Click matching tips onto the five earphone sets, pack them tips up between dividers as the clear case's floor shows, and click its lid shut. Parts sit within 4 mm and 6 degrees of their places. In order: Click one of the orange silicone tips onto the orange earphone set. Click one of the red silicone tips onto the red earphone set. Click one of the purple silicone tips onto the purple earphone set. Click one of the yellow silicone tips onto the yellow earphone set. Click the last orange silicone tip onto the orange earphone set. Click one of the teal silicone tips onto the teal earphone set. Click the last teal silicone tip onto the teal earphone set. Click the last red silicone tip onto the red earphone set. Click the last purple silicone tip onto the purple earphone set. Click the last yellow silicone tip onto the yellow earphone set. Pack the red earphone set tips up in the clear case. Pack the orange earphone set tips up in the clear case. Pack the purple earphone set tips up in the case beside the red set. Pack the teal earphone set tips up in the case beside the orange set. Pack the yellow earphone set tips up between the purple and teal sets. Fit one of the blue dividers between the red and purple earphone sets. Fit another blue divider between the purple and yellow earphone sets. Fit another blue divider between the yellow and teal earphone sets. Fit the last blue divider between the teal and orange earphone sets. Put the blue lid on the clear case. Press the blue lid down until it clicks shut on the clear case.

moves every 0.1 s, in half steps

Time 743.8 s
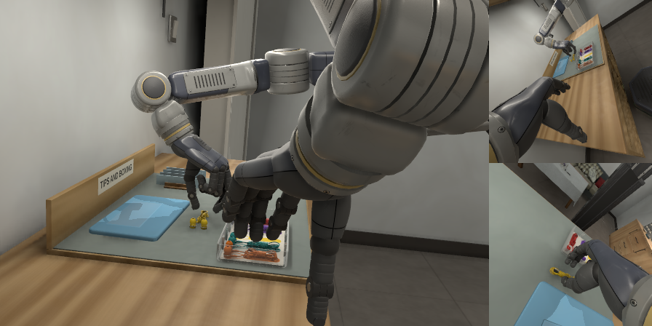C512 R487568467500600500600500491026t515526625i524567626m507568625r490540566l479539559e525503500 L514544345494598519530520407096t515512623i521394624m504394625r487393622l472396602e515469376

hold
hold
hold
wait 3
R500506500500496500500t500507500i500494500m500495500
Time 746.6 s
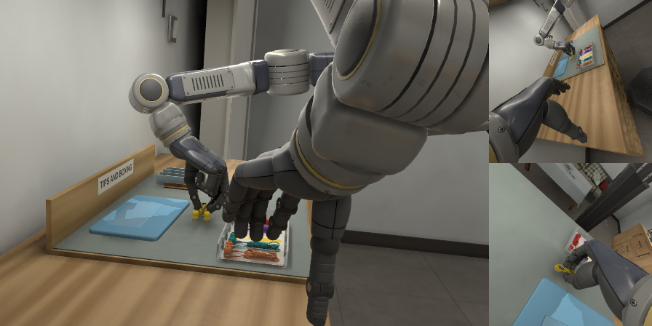C512 R486569467500600500600500495008t515535624i524557626m506560625r490541557l478541552e524503498 L514544345494598519530520407096t515512623i521394624m504394625r487393622l472396602e515469376

R530476479500524500500
R542468470500540500500e513494557
R549466464500552500500e519494567
R541478472498560500500e523506569
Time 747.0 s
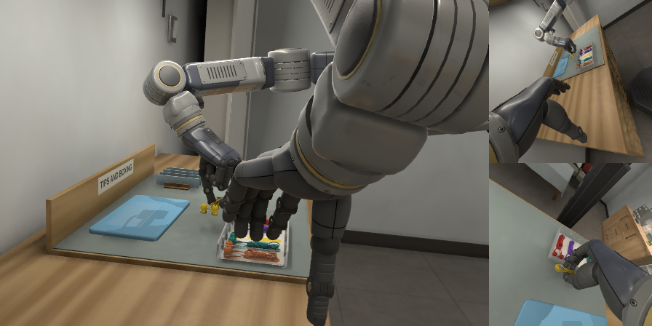C512 R494563461500600501595500468008t515535624i524557626m506560625r490542556l478542551e527502510 L514544345494598519530520407096t515512623i521394624m504394625r487393622l472396602e515469376

R529490481498562500500e527512564
R523498485498564498500e530512561
R521498485498564498500
R523498485500562500500
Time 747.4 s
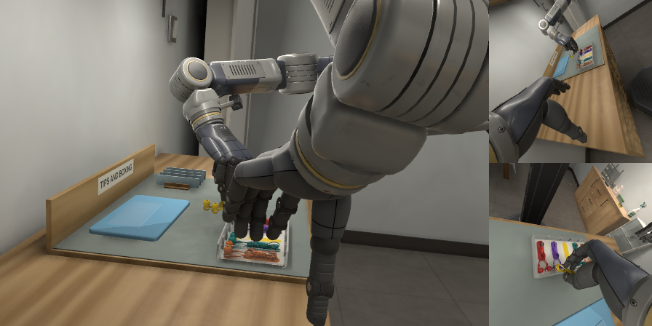C512 R500562456500600500569500428008t515535624i524557626m506560625r490542556l478542551e534504524 L514544345494598519530520407096t515512623i521394624m504394625r487393622l472396602e515469376

R523498485500562500500
R521498485498564500500e538502551
R521498485498562500500
R527500482500560500500
